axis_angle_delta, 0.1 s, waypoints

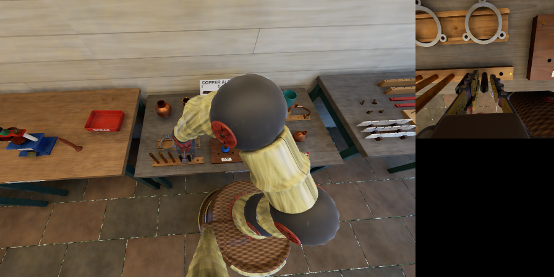R 345 277 73, 1 1 -100, 0 -100 -1, 26. Base. Camera 39 191 872, 47 -3 -88, -6 -100 0

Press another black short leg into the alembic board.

position: 0.0 0.0 0.1; rotation: -0.77 0.64 -0.01 0.6; gripper: 0.0
base: 0.0 0.1 0.0
